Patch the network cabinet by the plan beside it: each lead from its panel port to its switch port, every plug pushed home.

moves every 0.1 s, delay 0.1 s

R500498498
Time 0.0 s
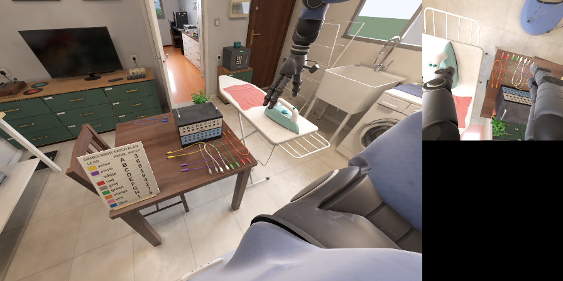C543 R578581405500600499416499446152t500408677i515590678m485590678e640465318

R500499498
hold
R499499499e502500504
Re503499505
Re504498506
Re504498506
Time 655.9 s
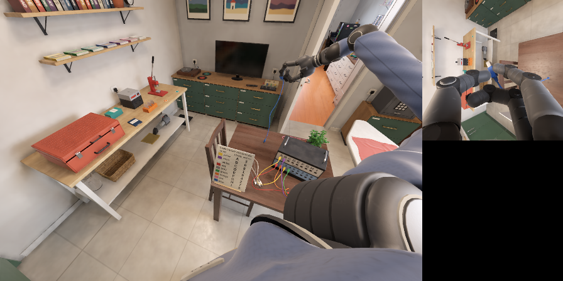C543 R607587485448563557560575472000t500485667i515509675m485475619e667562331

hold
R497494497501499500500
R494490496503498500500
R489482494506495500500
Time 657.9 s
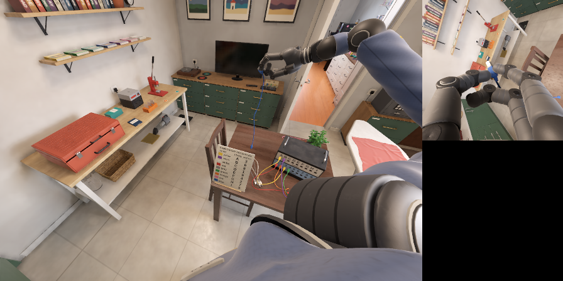C543 R558565444430548553561579509000t500485667i515509675m485475619e672573318

R469494468501496501500e501503496
R470494470501496501500e500504498
R473495472501496500500
R478496477500497500500
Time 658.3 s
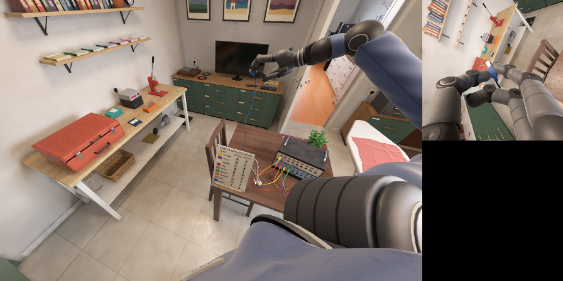C543 R545564432427546550559579514000t500485667i515509675m485475619e673574318

R483496482500498501500
R488496488
R493497492
R497498495500499500500
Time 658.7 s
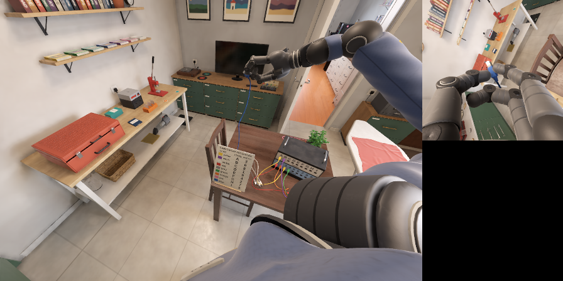C543 R539563426426546549559579515000t500485667i515509675m485475619e673573318

R498498497
R498498497500499500500
hold
R500498498
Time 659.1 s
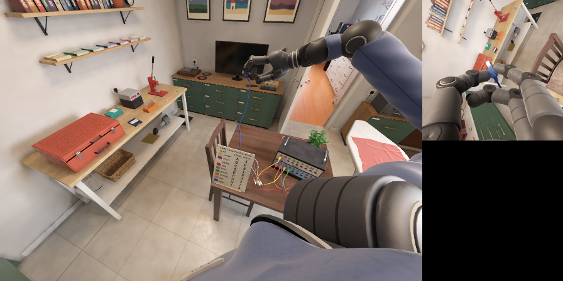C543 R538563425425546548559579516000t500485667i515509675m485475619e673573318

hold
hold
hold
hold
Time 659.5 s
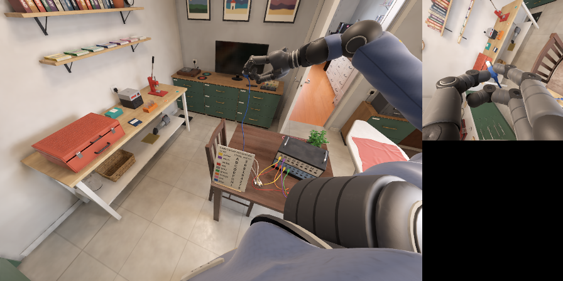C543 R538563425425546548559579516000t500485667i515509675m485475619e673573318

hold
R499499497
hold
hold
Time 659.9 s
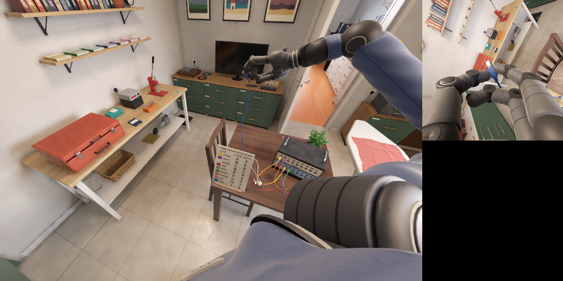C543 R538563425425546548559579516000t500485667i515509675m485475619e673573318

hold
B499499500
B496497500
B492494500
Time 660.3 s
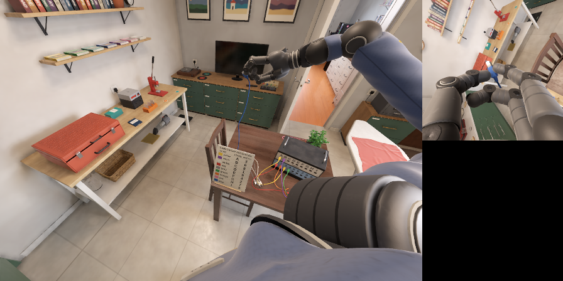C543 R538563425425546548559579516000t500485667i515509675m485475619e673573318

B488490500
B484486500
B480483500
B475480500
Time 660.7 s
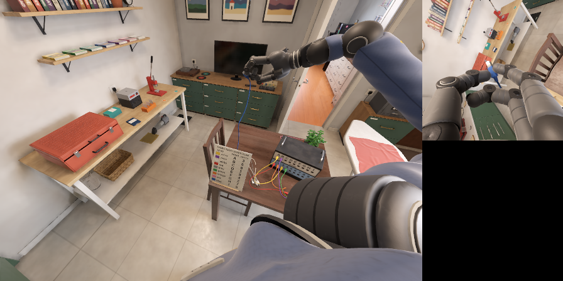C543 R539563425425546548559579516000t500485667i515509675m485475619e675573317

B471476500
B468473500
B464470499
R500498498 B461467499
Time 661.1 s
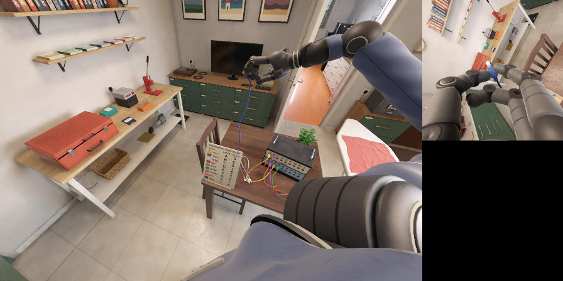C543 R539563425425546548559579516000t500485667i515509675m485475619e676573316

B459465500
B456463500
B453462500
B452460500
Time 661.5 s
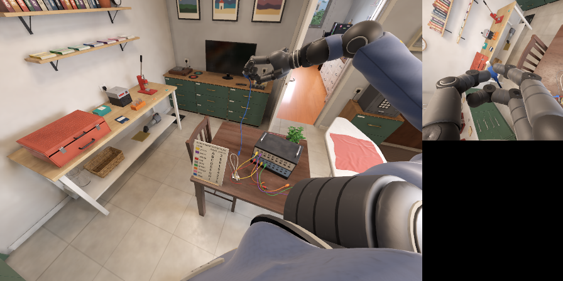C543 R539563425425546548559579516000t500485667i515509675m485475619e676573316

B451459499
B449458499
B448457500
B449457500
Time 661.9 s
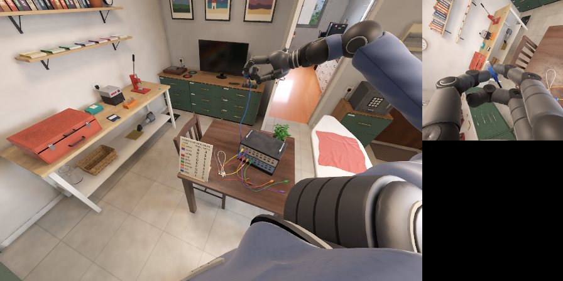C543 R539563425425546548559579516000t500485667i515509675m485475619e676573317

B448456499
B449457499
B450458500
B451460500
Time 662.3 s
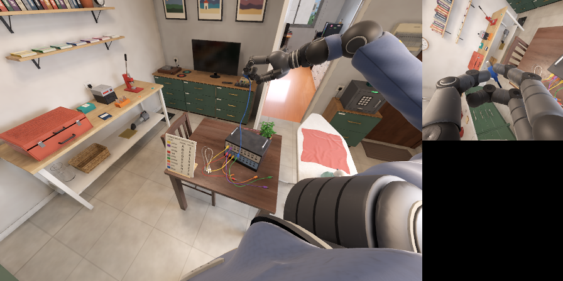C543 R538563425425546548559580516000t500485667i515509675m485475619e676573317

B453461500
B455462499
B457464499
B460467500
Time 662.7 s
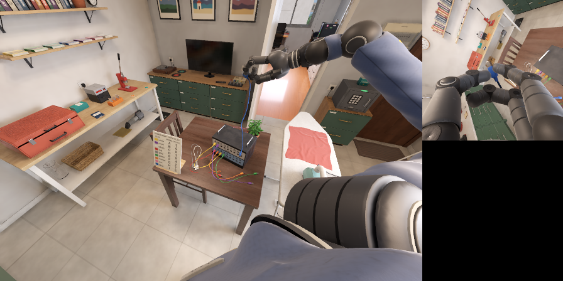C543 R538563425425546548559579516000t500485667i515509675m485475619e675573317

B463470500
B466472500
B470474500
B474478500
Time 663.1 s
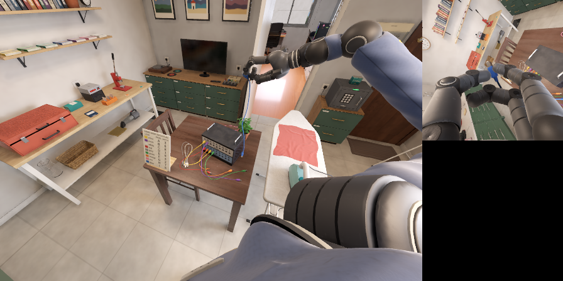C543 R538563425425546548559580516000t500485667i515509675m485475619e674573318

B477481500
B482485500
B486488500
B490492500
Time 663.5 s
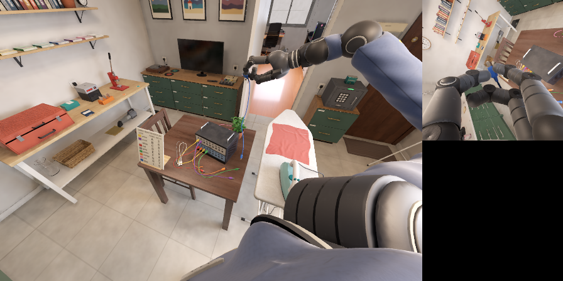C543 R538563425425546548558580516000t500485667i515509675m485475619e672573318

B495496500
hold
hold
hold
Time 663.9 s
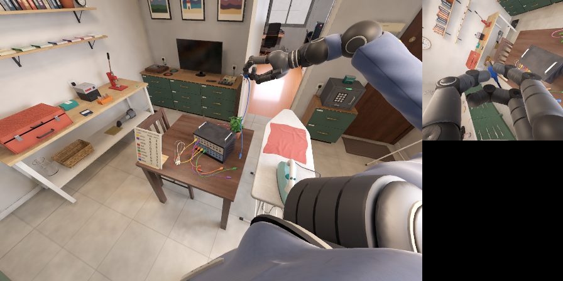C543 R538563425425546548559579516000t500485667i515509675m485475619e672573318

hold
hold
hold
hold
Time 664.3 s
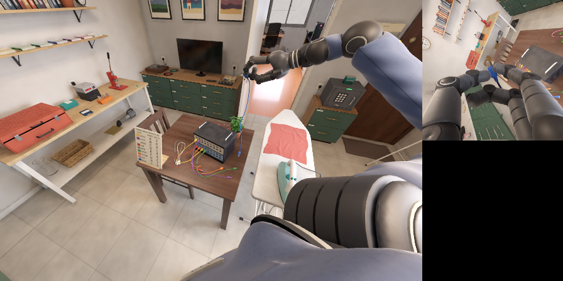C543 R539563425425546548559580516000t500485667i515509675m485475619e673573318

hold
hold
hold
hold
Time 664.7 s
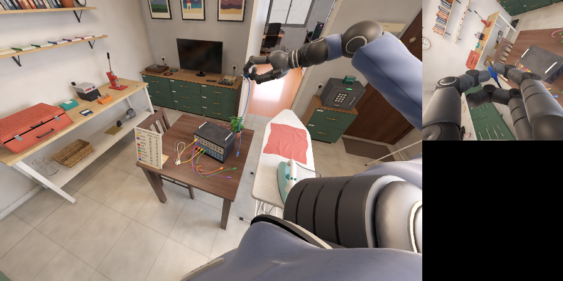C543 R538563425425546548559579516000t500485667i515509675m485475619e673573318

hold
hold
hold
hold
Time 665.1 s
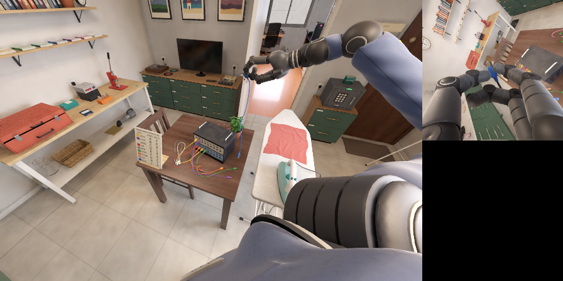C543 R538563425425546548559579516000t500485667i515509675m485475619e673573318

hold
hold
hold
hold
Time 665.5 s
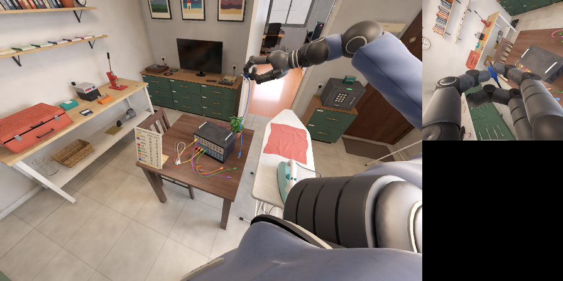C543 R538563425425546548559579516000t500485667i515509675m485475619e673573318

hold
hold
R500502497
R501508496
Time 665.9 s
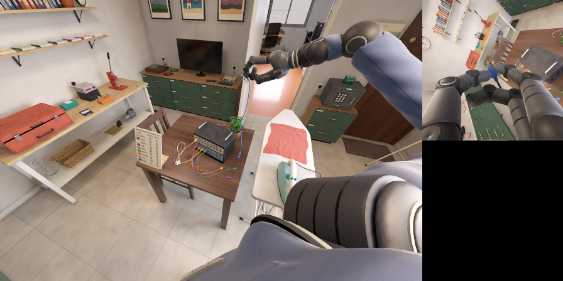C543 R539563425425546548559579516000t500485667i515509675m485475619e673573318

R501517495500499500500
R501524493
R502531492499499501500e504514481
R502536491499499501500e504516479
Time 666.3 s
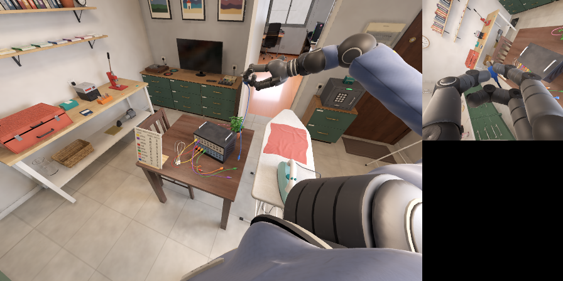C543 R539574423424546547558580515000t500485667i515509675m485475619e674576312

R502537491499498501500e504513479
R502538491e504511479
R502537491499499500500e504510480
R501537491499499501500e503510481
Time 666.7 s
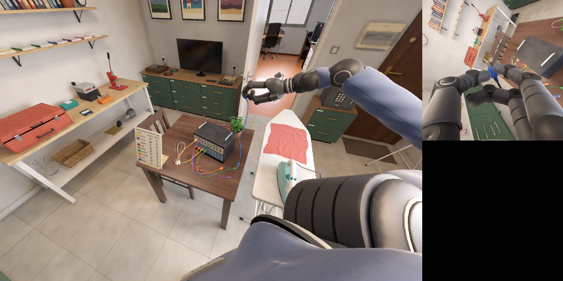C543 R540590420423546544557581515000t500485667i515509675m485475619e676581304

R500537491e503509481
R500538490e502509482
R498537489e502509483
R496537488e502508484
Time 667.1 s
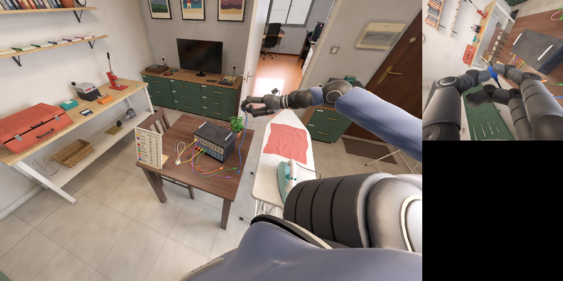C543 R540607417422546544556581515000t500485667i515509675m485475619e677584298

R494535485500500499500e501506487
R492533482500499498500e501505489
R489531479499499497500e501502493
R487530478498499497500e501500496
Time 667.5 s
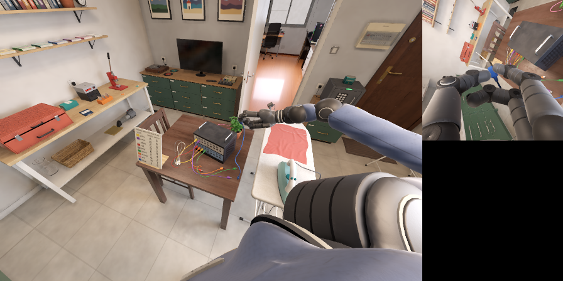C543 R537622410423548543558580515000t500485667i515509675m485475619e677586294

R485528477499498497500e500500498
R484527477499498497500e500500499
R483527478498499496500e500498504
R481527480498498496500e499497510
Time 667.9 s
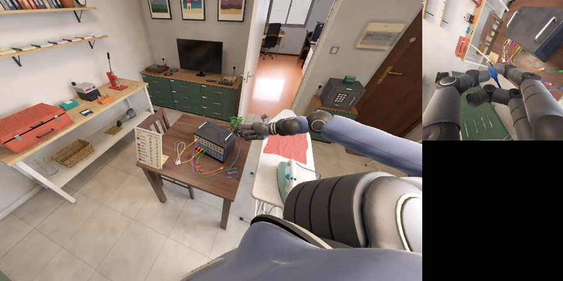C543 R530634401424552540561578515000t500485667i515509675m485475619e677586295

R478528484499497497500
R476528487499496497500e497483527
R474528490499496497500e495468540
R473528493499496497500e492458550
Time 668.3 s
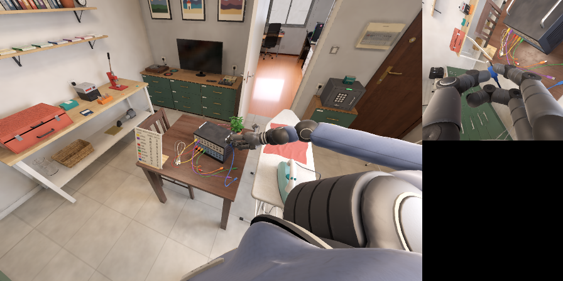C543 R521647395425556535564575517000t500485667i515509675m485475619e676578308

R473528496499497497500e485460556
R472527499499497497500e480464559
R471526502500497496500e473472561
R472526504500498496500e470481557
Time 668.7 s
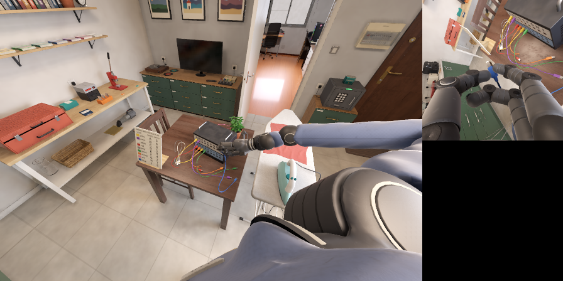C543 R510659395426560531567572519000t500485667i515509675m485475619e667562333

R472526506500498496500
R472525506500498496500
R472525507500498496500
R472525507500498496500
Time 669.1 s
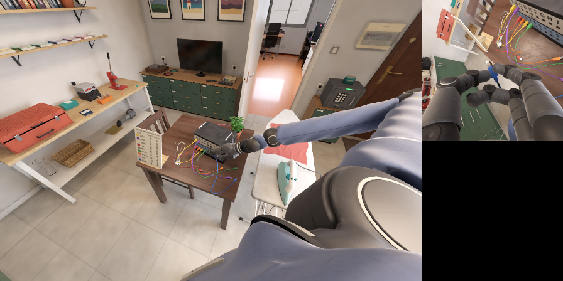C543 R498671398429564528570569521000t500485667i515509675m485475619e652559356

R473526507500498496500e471514531
R473526508500498496500e472522527
R471530508500497495500
R466533510500495495500
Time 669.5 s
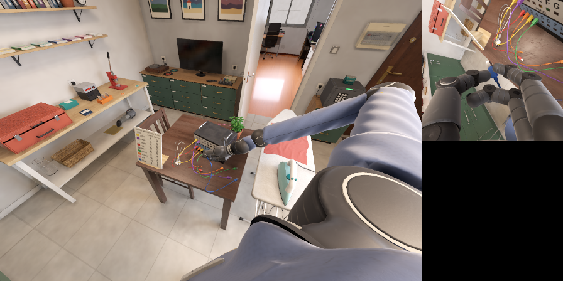C543 R488682401431568526573565523000t500485667i515509675m485475619e639564369

R469529510500495496500
R474526509500496496500
R474525508501496496500
R474525507501496496500
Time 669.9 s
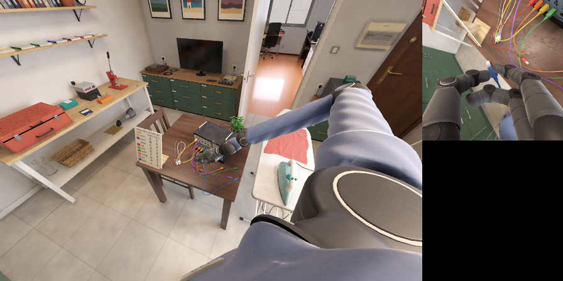C543 R476695405434572521574560528000t500485667i515509675m485475619e623569381

R474526507500495496500e461510523
R474526508500495496500e460509522
R473526509501496496500e460510520
R474527508501496496500
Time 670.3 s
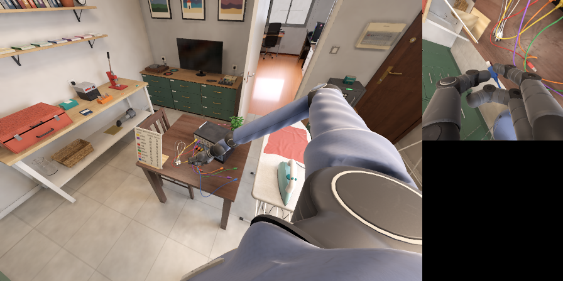C543 R465707409436575516575556534000t500485667i515509675m485475619e606574390

R475526508502496496500
R476527507502496495500
R475528506502496495500
R475527507502497495500
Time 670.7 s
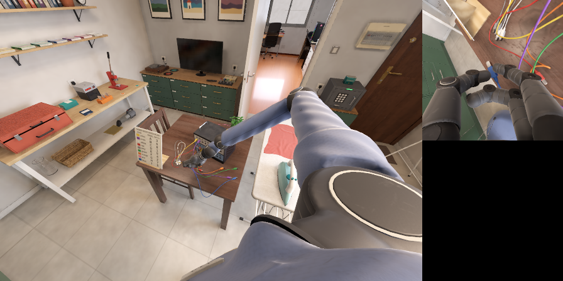C543 R455720413440579514576551540000t500485667i515509675m485475619e590580396

R474527507502496495500
R474527507502496495500e454511510
R474526506503497495500e454513508
R473524506505499495500e459517504
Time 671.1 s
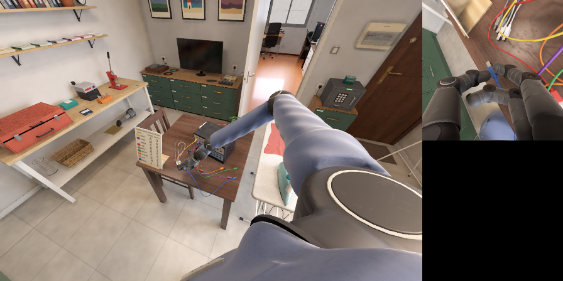C543 R444732416445582513577545545000t500485667i515509675m485475619e572585400

R476523505505500497500e465520501
R480519505504500498500
R487513504
R492506502
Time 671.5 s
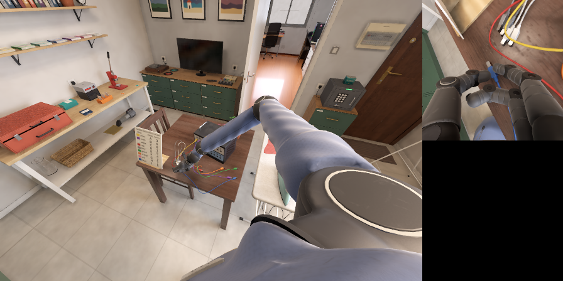C543 R436741419448584516578539548000t500485667i515509675m485475619e560592400

R496502500501501500500
hold
R499499499
hold
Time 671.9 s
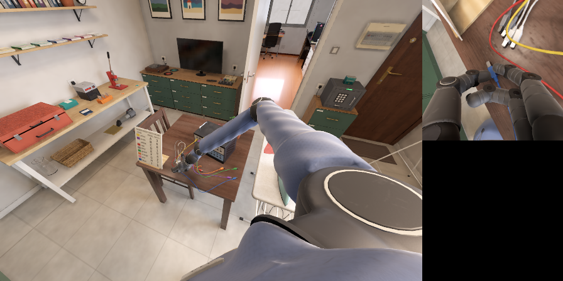C543 R435742419448584517579539548000t500485667i515509675m485475619e558593400

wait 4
R501498500
hold
R501499499
hold
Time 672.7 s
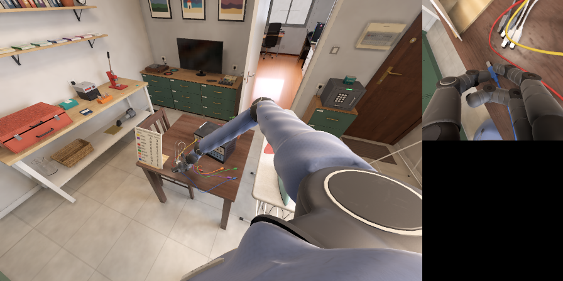C543 R435742419448584517579539548000t500485667i515509675m485475619e558593400

hold
hold
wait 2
Rt500484503i500512502
Rt500487501i500513502
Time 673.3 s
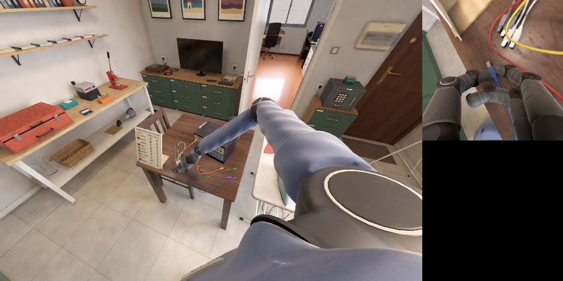C543 R435742419448584517579539548000t500484668i515509675m485475619e559593400

Rt500489499i500514503
Rt500492500i500509502
Rt500498501i500508503
Rt500500501i500509504
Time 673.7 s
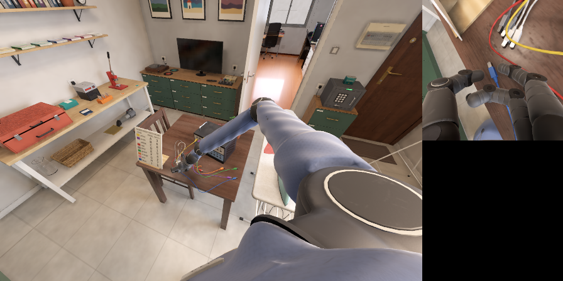C543 R435742419448584517579539548004t500470669i515519676m485475619e559593400

Rt500502501
hold
R500500500i500509504
Ri500510504
hold
Ri500511503
R500500499i500512503
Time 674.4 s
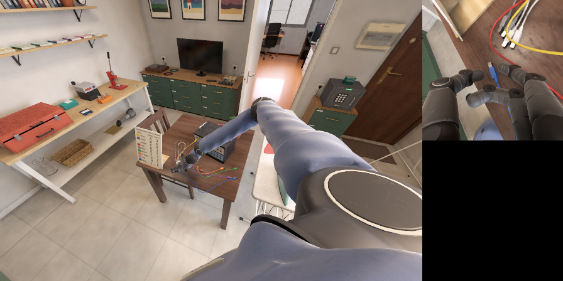C543 R435742420448583518579539548003t500472670i515520678m485475619e559592400

R500494499i500513502
R500487500
R500483500i500508500
R499482499i500496499
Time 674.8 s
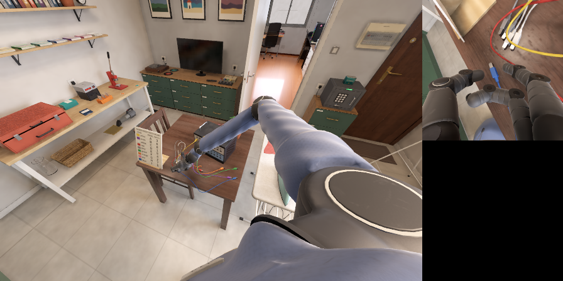C543 R435738419448584518579539548008t500472670i515531680m485475619e560590400

R500487498i500491499
R500494498i500490499
hold
R499498499
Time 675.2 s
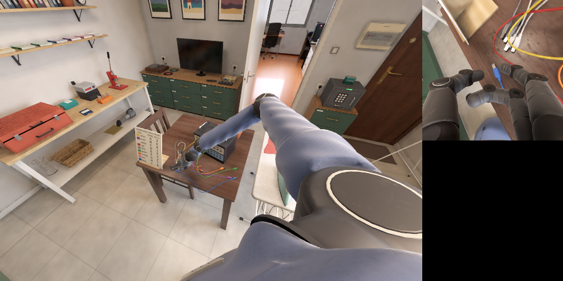C543 R435735419448584517579539548004t500472670i515522679m485475619e561588401

hold
hold
hold
R501496496510506500500
R503493494519512501500
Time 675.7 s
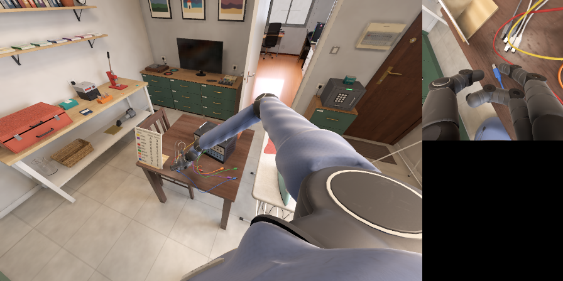C543 R435734419448583523580537547003t500472670i515521678m485475619e562589400

R504492491524515501500
R504494492524515501500
R503503492519512501500
R503512494512508501500
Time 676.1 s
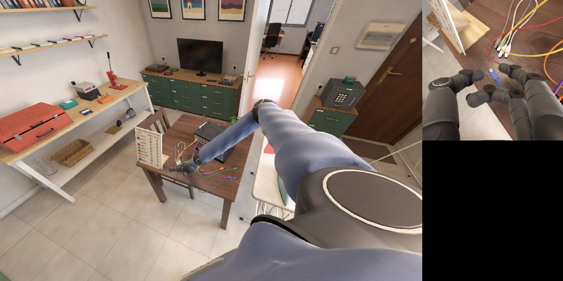C543 R437733418455570555588525540003t500472670i515521678m485475619e559597399

R502512497507504500500
R500505498504502500500
hold
hold
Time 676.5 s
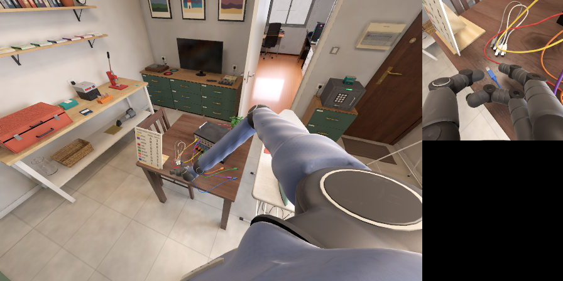C543 R438736417457566561590522538003t500472670i515521678m485475619e556601397

hold
hold
Rt500508499i500496500
hold
Ri500496500
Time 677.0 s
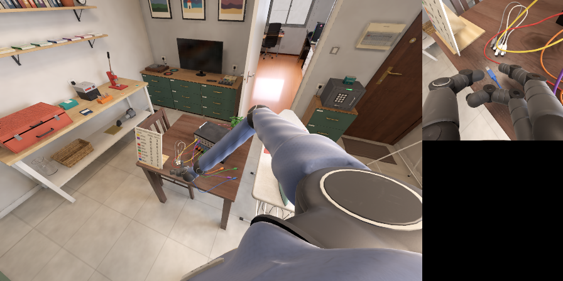C543 R438736417457566562590522538000t500475669i515519678m485475619e556601398

hold
hold
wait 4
R498507498500498501500
R497514497500496501500
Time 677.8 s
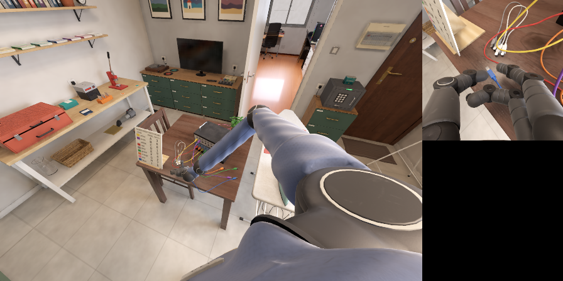C543 R437736417457566562590523538000t500480669i515517678m485475619e555601397

R498516497
R499511499
R497506501
R495501502
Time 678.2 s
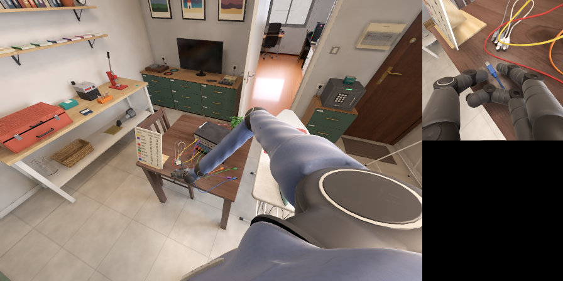C543 R437743417455566560588523541000t500480669i515516678m485475619e552604396

R495499502
R496499501
R496499501
hold
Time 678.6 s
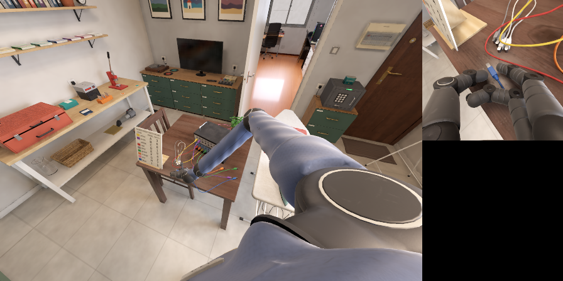C543 R435743418455566560588523541000t500480669i515516678m485475619e551605396

hold
hold
hold
R499500499500499499500
R499501499
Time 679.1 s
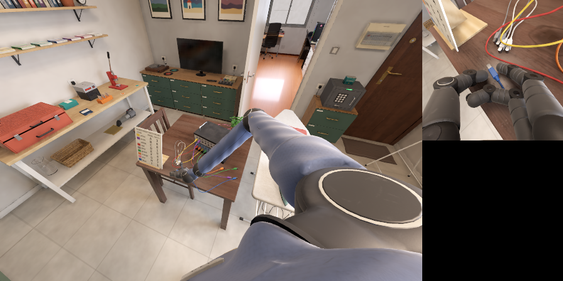C543 R434744418455566560588523541000t500480669i515516678m485475619e551605396

R499501499
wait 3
R500499499
R500500499
Ri500501499
hold
